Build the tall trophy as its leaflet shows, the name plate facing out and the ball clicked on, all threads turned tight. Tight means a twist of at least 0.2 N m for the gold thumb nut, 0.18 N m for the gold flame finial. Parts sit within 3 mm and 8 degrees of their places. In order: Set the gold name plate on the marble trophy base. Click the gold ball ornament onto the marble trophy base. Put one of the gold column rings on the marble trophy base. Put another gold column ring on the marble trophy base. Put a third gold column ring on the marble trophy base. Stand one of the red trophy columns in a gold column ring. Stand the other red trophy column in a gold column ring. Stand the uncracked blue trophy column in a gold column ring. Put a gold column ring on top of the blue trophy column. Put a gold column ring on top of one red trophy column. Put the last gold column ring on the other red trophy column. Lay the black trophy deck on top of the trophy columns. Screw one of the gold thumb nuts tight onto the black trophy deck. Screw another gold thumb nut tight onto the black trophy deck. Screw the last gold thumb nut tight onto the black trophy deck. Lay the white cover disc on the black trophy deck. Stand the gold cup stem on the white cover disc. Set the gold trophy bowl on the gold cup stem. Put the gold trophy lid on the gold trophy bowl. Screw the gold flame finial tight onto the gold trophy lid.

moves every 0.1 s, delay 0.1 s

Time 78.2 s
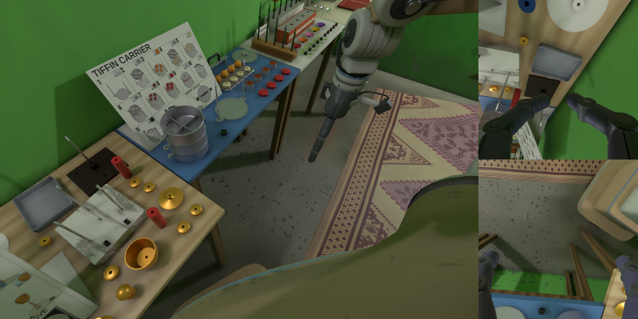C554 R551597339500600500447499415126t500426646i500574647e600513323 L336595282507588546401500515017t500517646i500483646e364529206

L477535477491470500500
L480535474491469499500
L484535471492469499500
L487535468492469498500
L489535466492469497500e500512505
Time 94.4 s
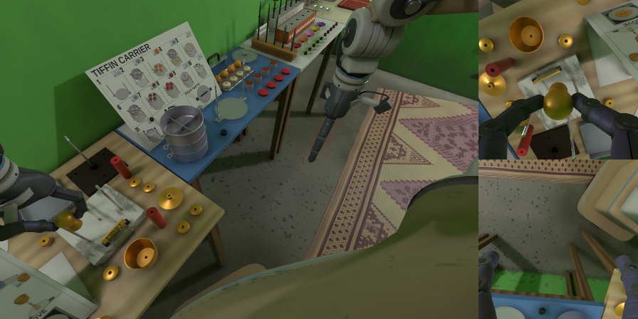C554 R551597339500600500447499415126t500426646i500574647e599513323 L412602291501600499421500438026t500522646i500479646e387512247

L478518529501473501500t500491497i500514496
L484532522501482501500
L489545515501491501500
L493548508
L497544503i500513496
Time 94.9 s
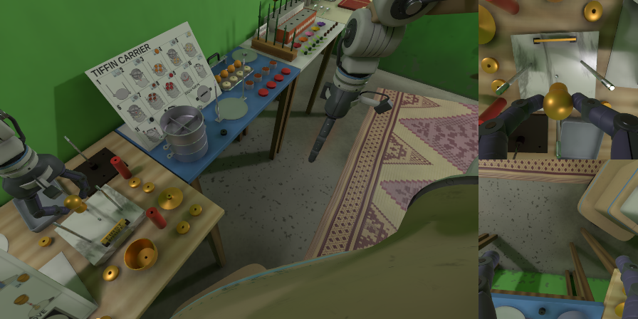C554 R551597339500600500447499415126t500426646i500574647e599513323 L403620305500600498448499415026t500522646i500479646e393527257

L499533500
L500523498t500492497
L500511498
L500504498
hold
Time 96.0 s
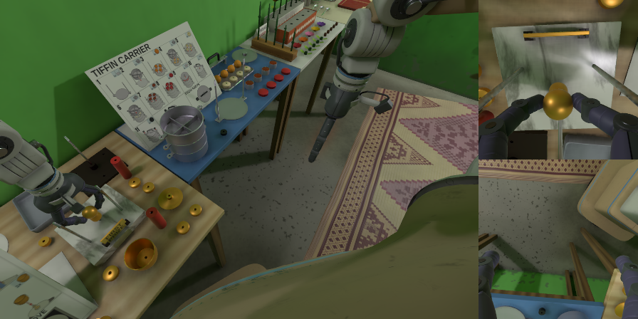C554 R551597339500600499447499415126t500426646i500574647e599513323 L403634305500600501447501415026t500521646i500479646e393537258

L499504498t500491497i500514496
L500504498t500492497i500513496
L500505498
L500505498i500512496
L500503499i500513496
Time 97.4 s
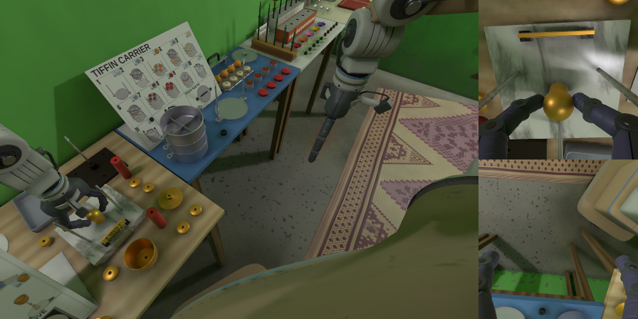C554 R551597339500600499447499415126t500426646i500574647e599513323 L403637305501600502447502415030t500524646i500477646e393539258

L500498498i500496500
Lt500502500i500497500
hold
Lt500501500
L500498499t500501500i500499500
L499493499
L498484499
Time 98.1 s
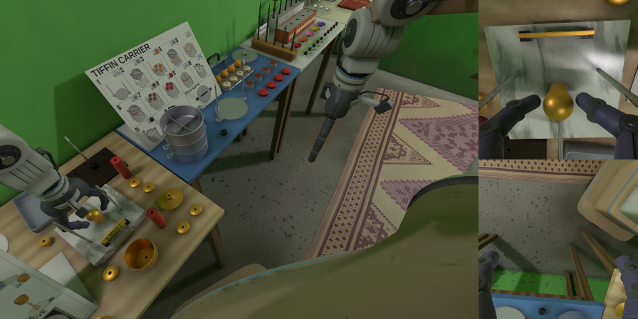C554 R551597339500600499447499415126t500426646i500574647e600513323 L403637305501600502447502415039t500528646i500473646e393539258

L498479499
L499481498
L500487498
hold
hold
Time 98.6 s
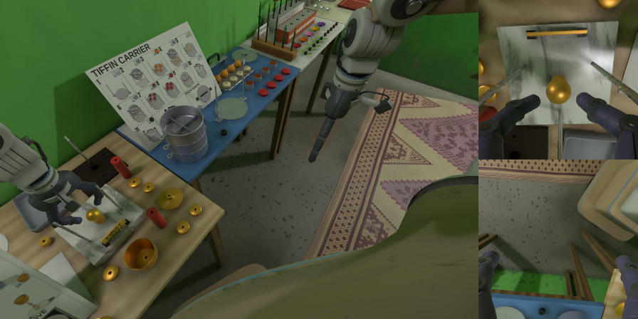C554 R551597339500600499447499415126t500426646i500574647e599513323 L402629306501600502447502415039t500528646i500472646e392534257

hold
Lt500489500i500511500
hold
Lt500488500i500511500
Lt500495500i500505500
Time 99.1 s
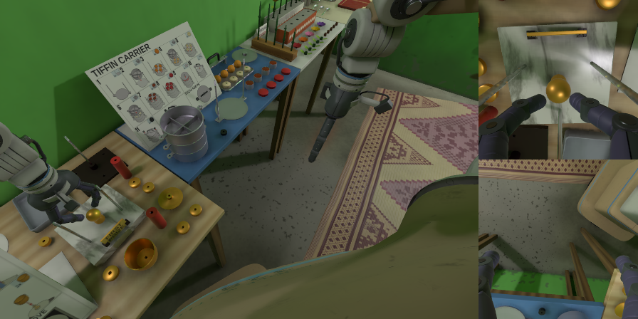C554 R551597339500600499447499415126t500426646i500574647e599513323 L402629306501600502447502415022t500519646i500481646e392534257

Lt500493498i500510497
Lt500496500i500504500
Li500504501
Lt500497499i500505498
Lt500486494i500521490
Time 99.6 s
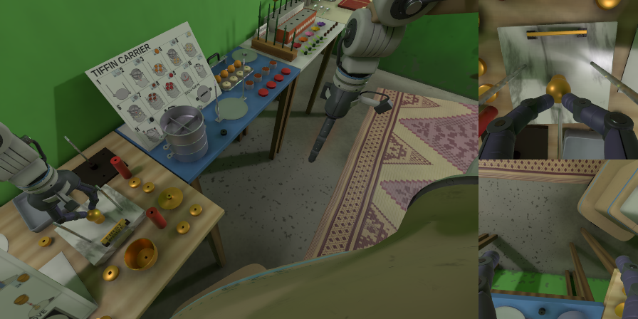C554 R551597339500600499447499415126t500426646i500574647e599513323 L402629306501600502447502415006t500511645i500489646e392534257

Lt500496499i500506498
L500500499t500493497i500510496
L500504499t500504502i500494503
L500507498t500504502
L499508498
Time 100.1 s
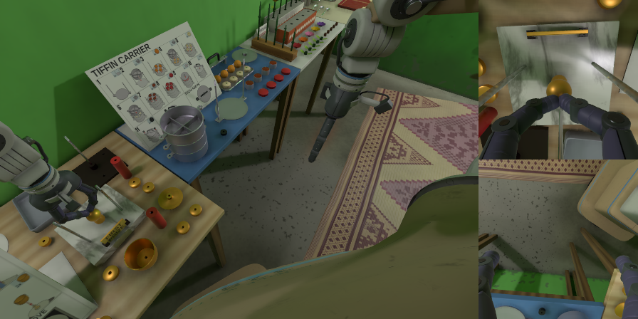C554 R551597339500600499447499415126t500426646i500574647e599513323 L402631306501600502447502415000t500509645i500493645e392535257

L499508498i500496502
L500511498t500503502i500496503
L500511498t500504502i500495503
Li500494503
Lt500504503
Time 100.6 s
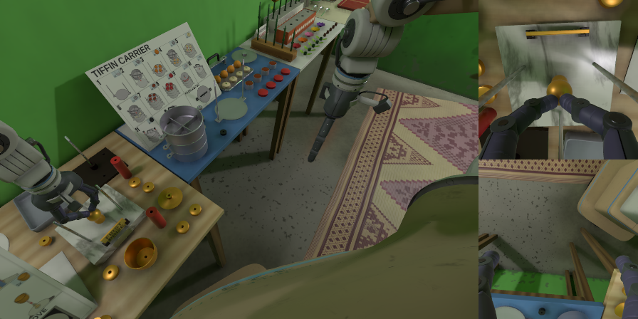C554 R550597340500600500447499415126t500426646i500574647e598513324 L402631307500600502447502415001t500510645i500492645e392536259

Lt500505503i500493504
Lt500502501i500498501
Lt500498499i500504499
Lt500496499i500506498
L499507497t500498500i500503499
L499501497t500508502i500492502
L499496497t500519502i500480502
L499491498t500522502i500475503
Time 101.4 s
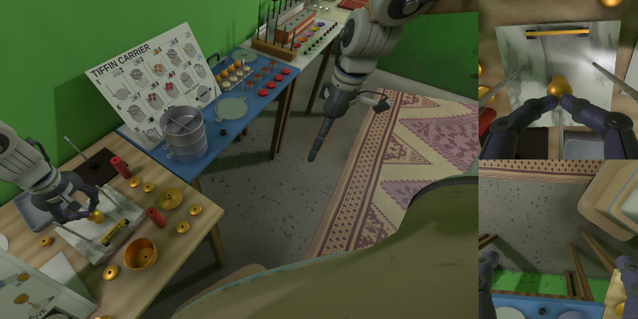C554 R550597339500600499447499415126t500426646i500574647e599513323 L402631306501600501447501415005t500513645i500491644e392535258

L501485498t500516500i500480501e500489500
L501481497i500490500e499486500
L500471498t500503500i500496500e498481498
L499455498
L499446497
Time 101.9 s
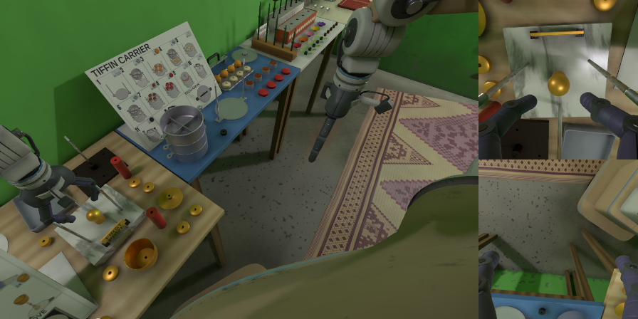C554 R551597339500600499447499415126t500426646i500574647e599513323 L402620306501600502447502415048t500533646i500468647e391526255

L500443496e503464493
L501443494e507458491
L500442490e508455487
L499445483500503500500e505458482
L499451475500509501500e501461475
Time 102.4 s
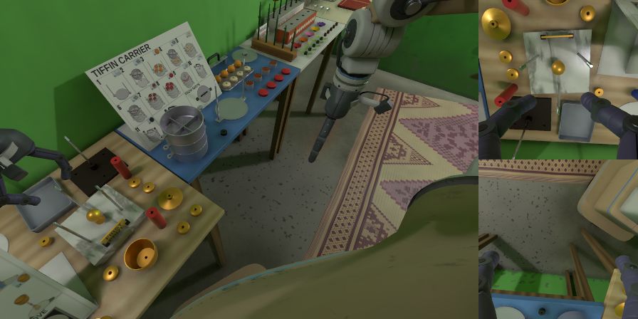C554 R551598339500600499447499415126t500426646i500574647e599513323 L402591303500600503447502415049t500533646i500468647e392504247

L499463466501516502500e495468469
L499477460502524503500
L498491455503531504500
L497503455504534504500
L496511457504535503500
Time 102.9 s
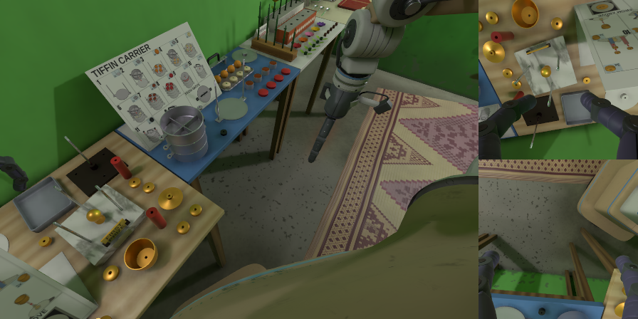C554 R551597339500600499447499415126t500426646i500574647e599513323 L401578285496600508418502443049t500533646i500468647e383494227

L494515460504535503500
L491517465505535502500
L489517469505534501500
L489517470506534500500
L489517469506535500500
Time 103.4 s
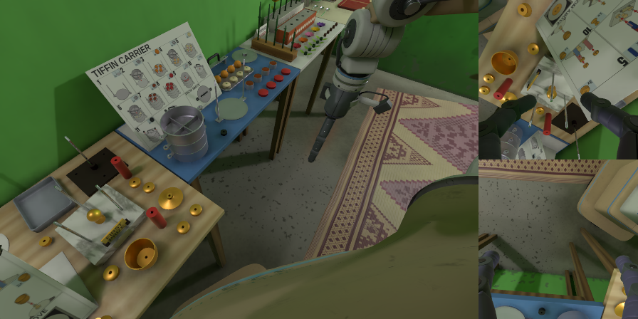C554 R551598339500600499447499415126t500426646i500574647e599513323 L397586266502598520400501504049t500533646i500468647e370506204

L491517466506534499500
L494519461505534498500
L498523458505535498500
L502528456505535497500
L505533456504534497500
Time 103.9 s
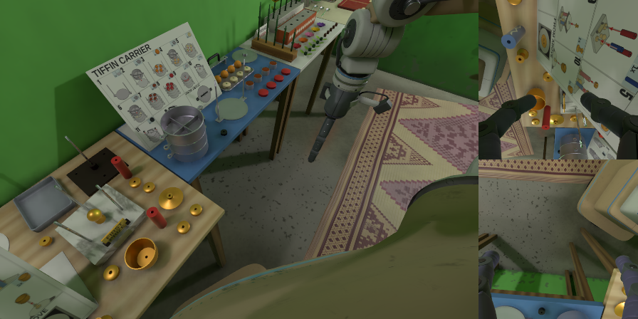C554 R551597339500600499447499415126t500426646i500574647e600513323 L395598247520595524422500563049t500533646i500468647e368530176

L507535458504531497500
L508538460502524497500e513523472
L509541462501512499500e513510475
L510544467500504500500e512503479
L509547473e508500487
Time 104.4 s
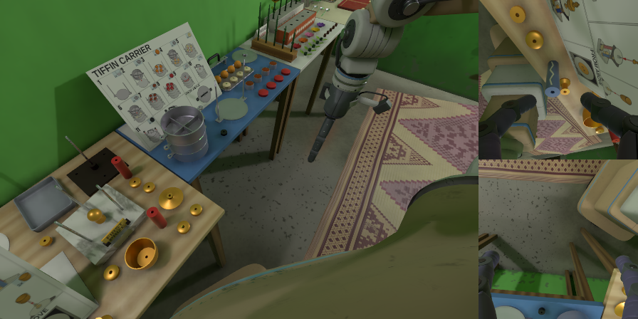C554 R551598339500600500447499415126t500426646i500574647e599514324 L399619226534592518453500588049t500533646i500468647e375541161

L507548480e500497499
L504544487e493496511
L502534493e489498516
L501523497
L501514499
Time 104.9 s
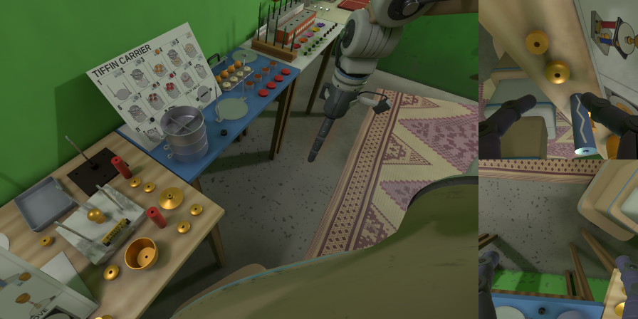C554 R551598340500600500447500415126t500426646i500574647e599513324 L401640219534592517453500589049t500533646i500468647e373540164

L501505499
L501500499500500501500
hold
hold
L501509500
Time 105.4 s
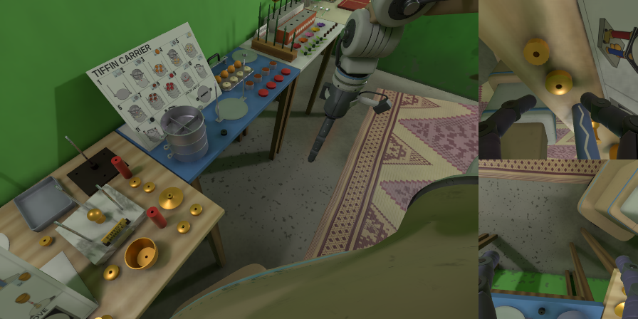C554 R551597339500600500447500415126t500426646i500574647e599513324 L401644219533593517453500588049t500533646i500468647e372540167

L501519500
L501517500
L501510500
hold
L501500499
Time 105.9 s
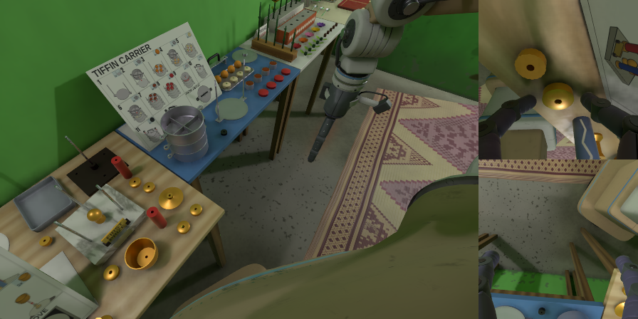C554 R551597339500600500447500415126t500426646i500574647e599513324 L401651219533593517454500589049t500533646i500468646e369542173

hold
hold
Lt500494500i500506500
Lt500496499i500505499
Lt500489497i500517496
Lt500482494i500527491
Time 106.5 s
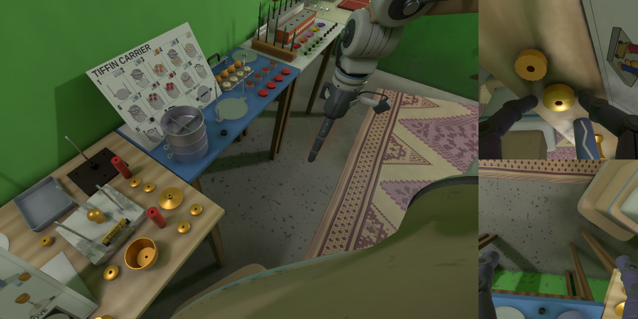C554 R551597339500600500447499415126t500426646i500574647e599513324 L401651219533593517453500588042t500530646i500471646e369542173

Lt500481494i500527490
Lt500485496i500520493
L500498500t500491499i500511498
L500490504t500494499i500508499
L501480509
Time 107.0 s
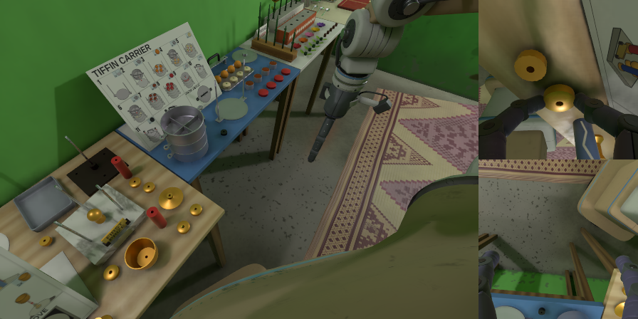C554 R551597339500600500447500415126t500426646i500574647e599513324 L401651219533593517453500588029t500524645i500479645e369542173

L501467513i500510497
L501456516t500491498i500513496
L502450516t500489497i500516495
L504451516t500487496i500519493
L505454522t500485495i500522492
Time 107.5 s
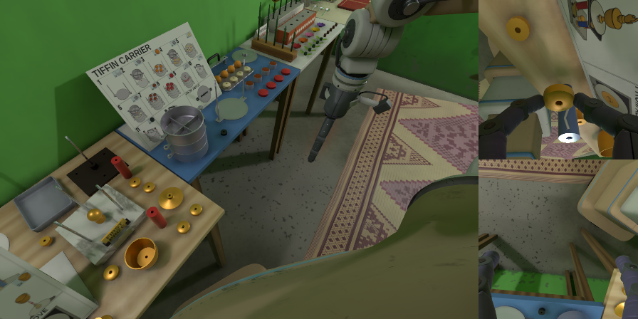C554 R551597339500600500447500415126t500426646i500574647e599513324 L401633226532593518453499588029t500524645i500478646e371539167

L507459531t500484495i500523491
L509464540t500483494i500525490
L510470544500500499500i500524490
L511474546t500486496i500520493
L511477547t500489497i500517495
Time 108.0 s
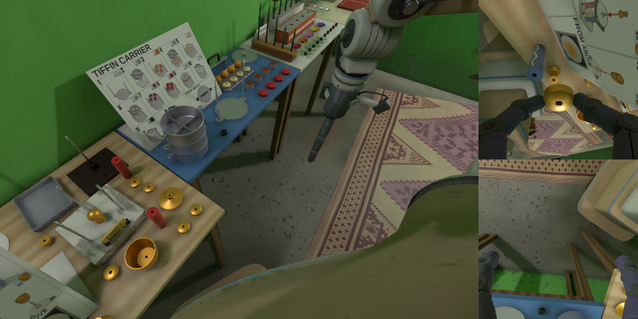C554 R551598339500600500447500415126t500426646i500574647e599513324 L405611246533593518453500588028t500523645i500478645e365534187

L508479548t500494499i500509498
L504479550
L499479549t500494498i500508497
L495479548i500509497
L489479548t500495498i500508498
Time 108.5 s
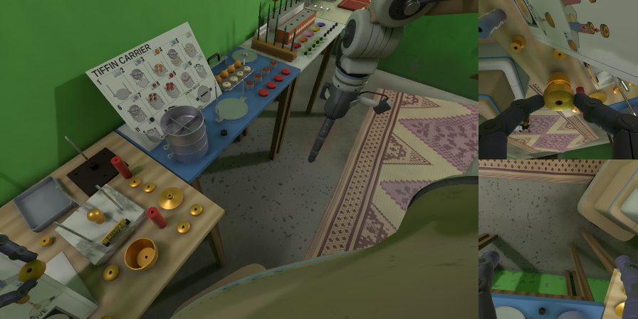C554 R551598339500600500447500415126t500426646i500574647e599513323 L407601272533593517453500588030t500524646i500478646e365528212

L485480546t500494498
L481481546t500492497i500512496
L480484544t500489497i500516495e518483539
L478490544t500488496i500518493e523482541
L478496543t500486495i500521492e527489544
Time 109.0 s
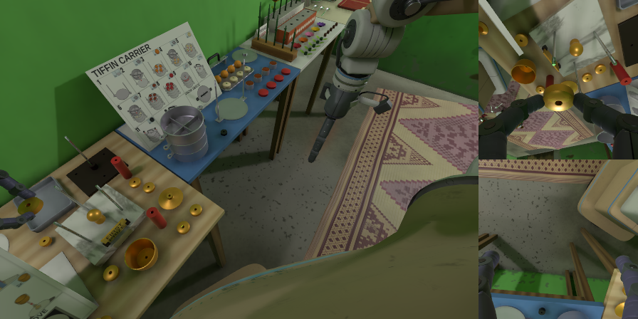C554 R551598339500600500447500415126t500426646i500574647e600513323 L398591297534592517453501588029t500524645i500478646e374520233

L481507535t500485495i500523491
L486517526i500522492
L491523515
L495525506
L497520501
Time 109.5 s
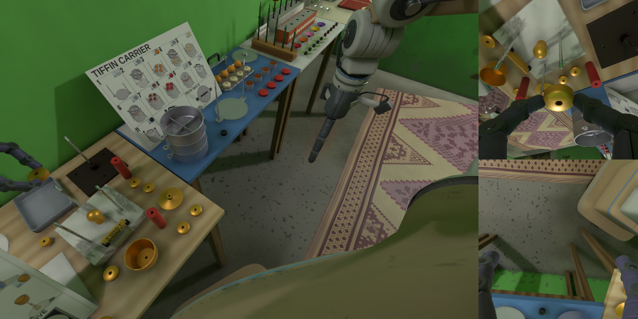C554 R551598339500600500447499415126t500426646i500574647e600513323 L391598313534593517453500588028t500524645i500478646e383524247

L498513499t500488496i500518494
L499507497t500493498i500511497
Lt500495499i500508498
L501499498
hold
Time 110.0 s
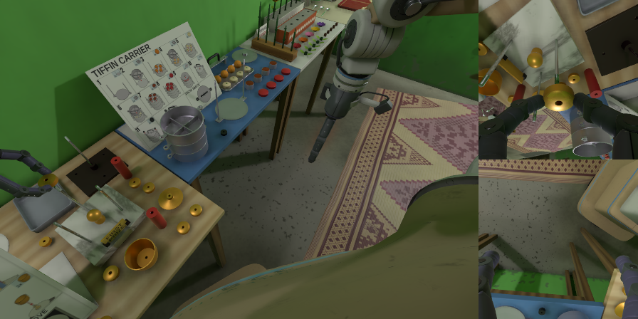C554 R551598339500600500447499415126t500426646i500574647e600513323 L390604313533593518453500588029t500524646i500478646e382526247

hold
hold
hold
L501499497
hold
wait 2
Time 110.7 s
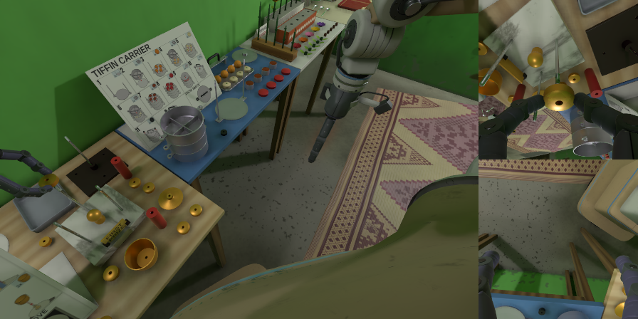C554 R551598339500600499447499415126t500426646i500574647e600513323 L391604313533593518453500588030t500524646i500478646e382526247

L501504498
L501509497500500501500
L501508497
L500505498
L500503498
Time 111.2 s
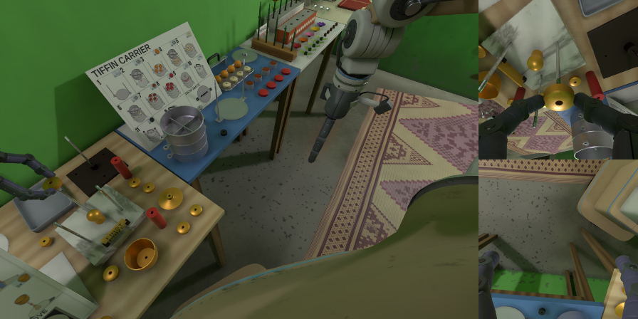C554 R551598339500600499447499415126t500426646i500574647e600513323 L391607312532593518453499588030t500524646i500478646e382528247

L500503498
L501503498
L501503498
hold
hold
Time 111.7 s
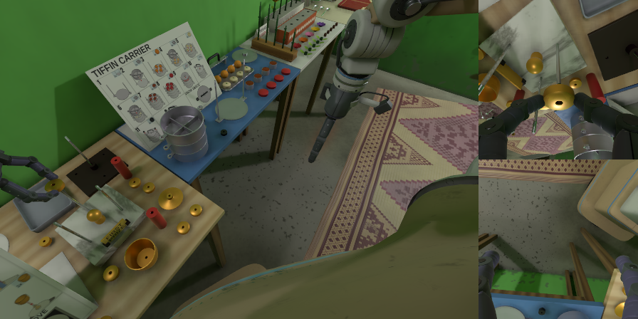C554 R551598339500600500447499415126t500426646i500574647e600513323 L391609312532593518453499588030t500525646i500478646e382529247

hold
L500511498
L500524498
L501536499500500499500
L501543499501500498500
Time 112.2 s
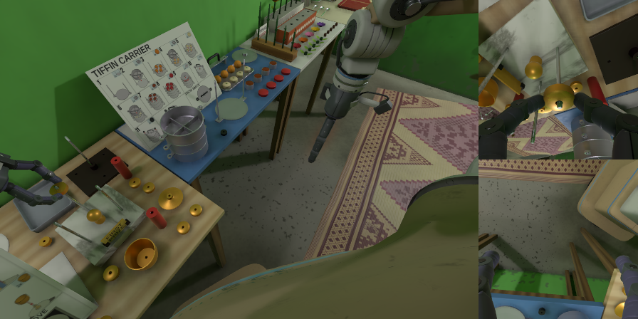C554 R551598339500600500447499415126t500426646i500574647e600513323 L391616312532593518453500588030t500525646i500478646e383535249

L501547498t500492498i500510497
L500545498502499499500t500491497i500512496
L500538499t500490497i500514496
L501530498501500500500t500488496i500516494
L501519498t500487496i500518494
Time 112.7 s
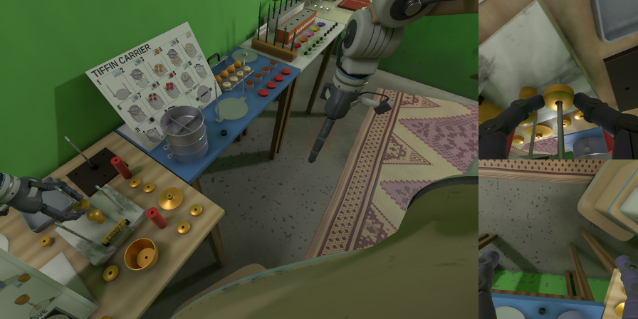C554 R551598339500600500447499415126t500426646i500574647e600513323 L391638312535592519453500588029t500524646i500478646e387548251

L501510498501500500500i500519493
L501503499t500486495
Lt500488496i500517494
Lt500487495i500519493
L501501498t500486496i500520493
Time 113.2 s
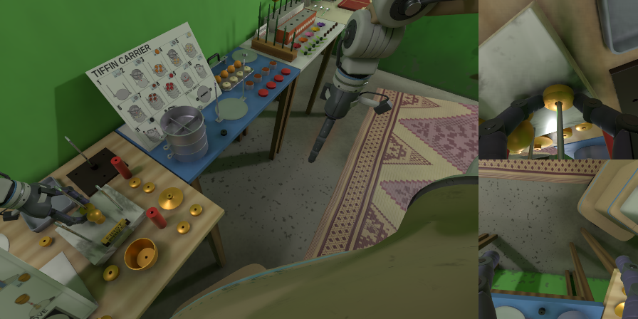C554 R551598339500600500447499415126t500426646i500574647e599513323 L391643313535592520453499588028t500523645i500478646e389552253

Lt500490497i500516495
Lt500497499i500506499
L501500498t500501500i500499500
Lt500503500i500497500
Lt500505500i500495500
Lt500509501i500491501
Lt500510501i500489501
Lt500510501i500488502
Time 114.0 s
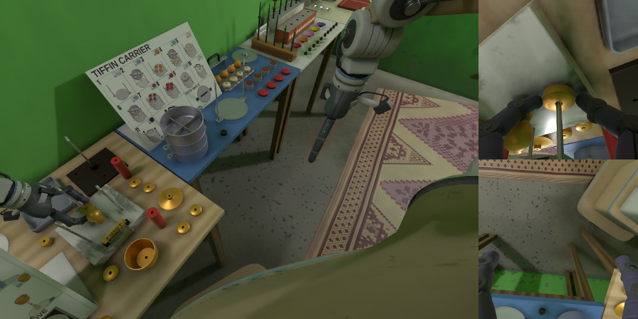C554 R551598339500600499447499415126t500426646i500574647e599513323 L391643313535592520453499588041t500530645i500473645e389552253

Lt500508501i500489502
L500500497t500504501i500490502
Lt500498500i500490502
Lt500496500i500490502
L501498497t500496500i500490502
L501492497
